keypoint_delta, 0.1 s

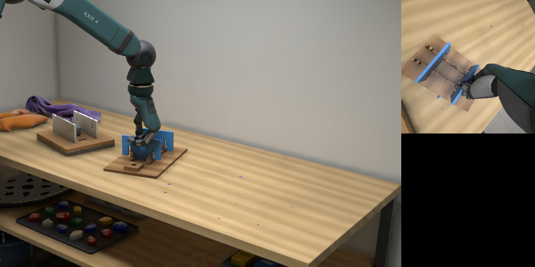R -166 528 1589, -55 80 25, 72 60 -34, 0, tips 41 59 114, 20 43 119, 5 45 116. Base. Camera 602, 1 30 95, 100 -3 0

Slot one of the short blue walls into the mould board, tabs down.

R499476500t494501501i500498499m500500500 B500500500
